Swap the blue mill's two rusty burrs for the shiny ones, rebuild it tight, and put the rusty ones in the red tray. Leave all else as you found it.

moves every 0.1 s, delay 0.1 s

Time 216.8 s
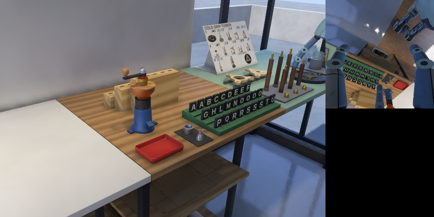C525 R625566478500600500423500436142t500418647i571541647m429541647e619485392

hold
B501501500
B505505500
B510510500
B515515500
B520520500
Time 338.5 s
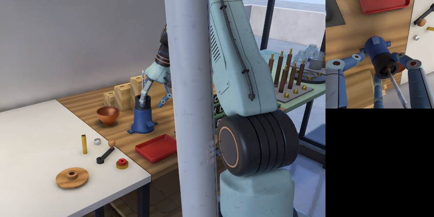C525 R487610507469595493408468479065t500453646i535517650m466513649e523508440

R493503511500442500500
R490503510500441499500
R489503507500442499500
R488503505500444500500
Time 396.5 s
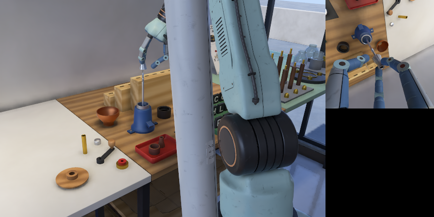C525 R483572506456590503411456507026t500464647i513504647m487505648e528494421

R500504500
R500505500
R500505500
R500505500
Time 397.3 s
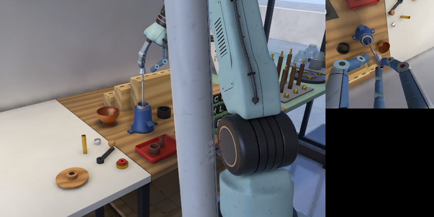C525 R483576506457590503410456508026t500464647i513504647m487505648e528494422

R500505500
R500505500
R500505500
R500505500
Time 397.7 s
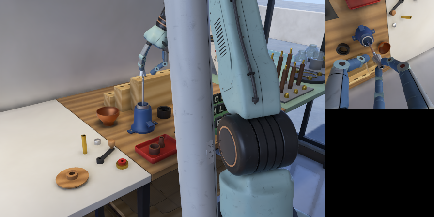C525 R483578506457590503410456507026t500464647i513504647m487505648e528495423

R500505500
R500505500
R500505500
R500505500
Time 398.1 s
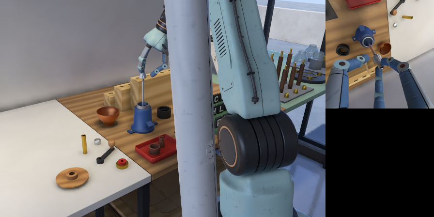C525 R483581506457590503410456507026t500464647i513504647m487505648e527495423

R500504500
hold
hold
hold
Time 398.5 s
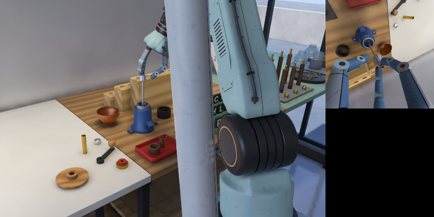C525 R483582506457590503410457508026t500464647i513504647m487505648e527495424

hold
hold
R500509500
R500519500
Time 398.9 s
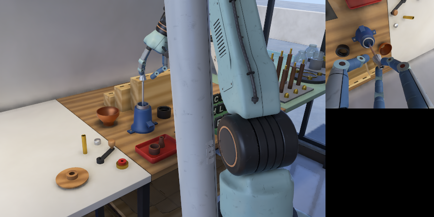C525 R483583506457590503410457508026t500464647i513504647m487505648e527496424

R500526500
R500529500
R500531500
R500531500
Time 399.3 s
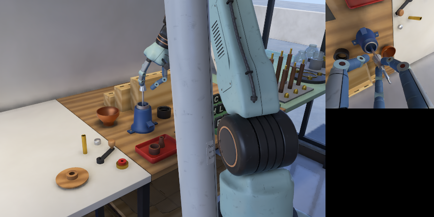C525 R483596506457590503410457508026t500464647i513504647m487504647e526498428

R500530500
R500529500
R500523501
R500514501
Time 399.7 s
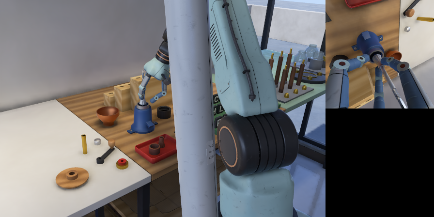C525 R483608506457590503410457508026t500464647i513504647m488504647e525502433

R500507500
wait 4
Ri494499498m505499498
Ri499500500m501500500
R499500500t500498500i502501500m498501500
R499499500t500495500i503502500m497502500
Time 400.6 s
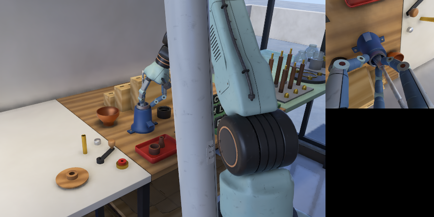C525 R483609506457590503410457508027t500464647i514504648m487504648e525503434

R500494500t500490500i513509499m487509499
R502489500t500493500i519514499m481513499
R511490498500501500500t500499500i514511499m486511499
R522495495500502500500t500505500i507506500
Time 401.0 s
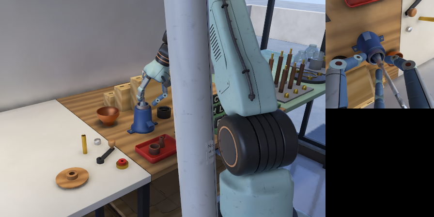C525 R484606506457590504410457508054t500456647i528514647m473514647e526501432

R534501493500504499500t500508500i501502500
R544507491500505498500
R550511490500506498500t500504500
R553514490499507498500
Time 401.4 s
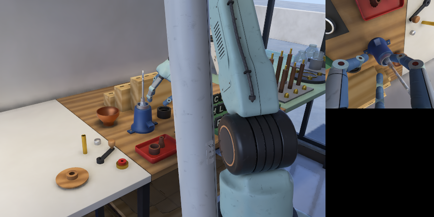C525 R500607502458591506410458513056t500463647i531517647m469518646e531497428

R554518489499507498500
R550521489499507497500
R542525491500506497500
R530527494500504498500
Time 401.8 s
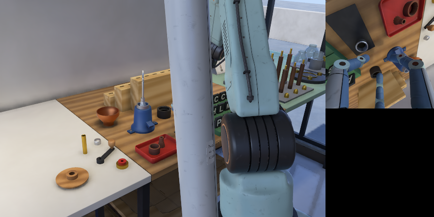C525 R522615498462592510411461523055t500464647i531517647m469518646e538498430

R516524497
R505518499
R500510500
hold
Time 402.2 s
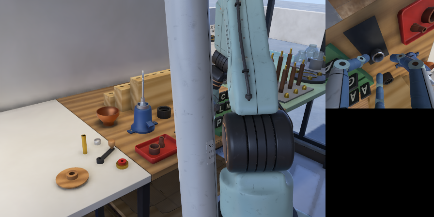C525 R528625496463592511411462525055t500465647i531517647m469518646e539501434

R500500500500501500500
hold
hold
hold
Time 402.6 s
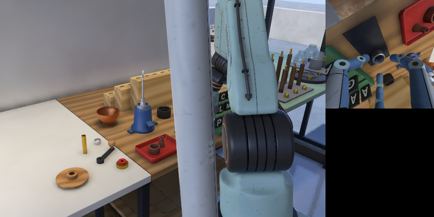C525 R528625496463592511411462526055t500465647i531517647m469518646e539501434

Rt500512500i503502500m497502500
hold
Rt500512500
hold
hold
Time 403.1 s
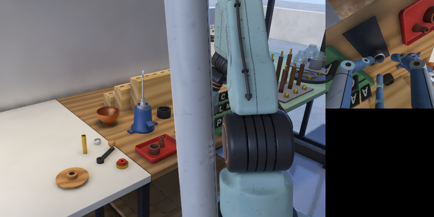C525 R528625496463592511411462526051t500478647i534519647m466520646e539501434

hold
hold
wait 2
R502505500
R503510501
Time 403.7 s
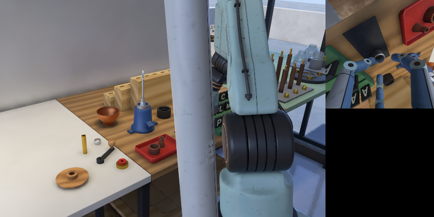C525 R529626496463592511411462526050t500479647i534519647m466520646e540501435

R502513501
R500514500
R500514499
R500511500
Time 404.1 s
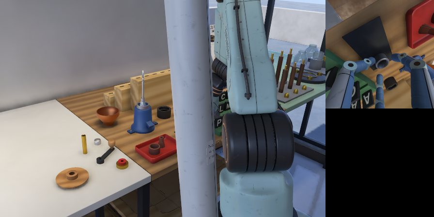C525 R529632497463592511411462526050t500479647i534519647m466520646e540504439

R500507500
hold
Rt500499500
hold
Rt500498499
Rt500497499
Rt500499500
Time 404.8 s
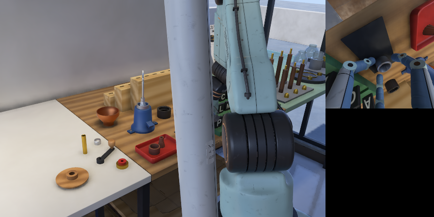C525 R529633497463592511411462526050t500479646i534519647m466520646e540505440

hold
Rt500498501i491495500m509495500
Rt500501500i493496502m506496502
Rt500502501i493496502m506496502
